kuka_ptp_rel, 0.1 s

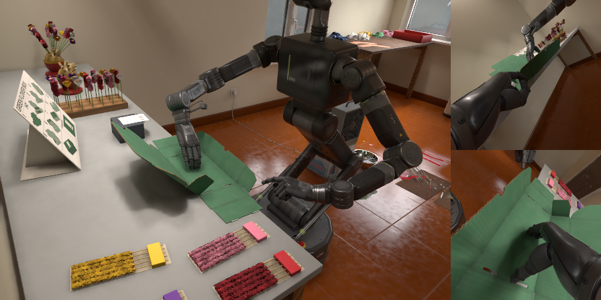R joints 68 17 -63 60 83 -73 -55, 572 -58 784, 1 -11 -99, 6 99 -11, 96, tips 16 -12 123, 21 105 124, 4 106 125, -13 107 122, -28 104 102. L joints -5 47 -3 94 126 -47 -90, 425 275 753, 39 -51 -76, -46 61 -65, 0, tips 33 -77 95, 29 -110 121, 6 -40 64, -9 -38 59, -21 -37 55. Torso joints 245. Base. Camera 1107 875 1439, -52 -69 -50, -82 57 6

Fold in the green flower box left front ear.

R: GRIP(88.0)
L: PTP_REL {A1 0.81, A2 -0.29, A3 -0.80, A4 -0.05, A5 -0.53, A6 0.23, A7 0.34}
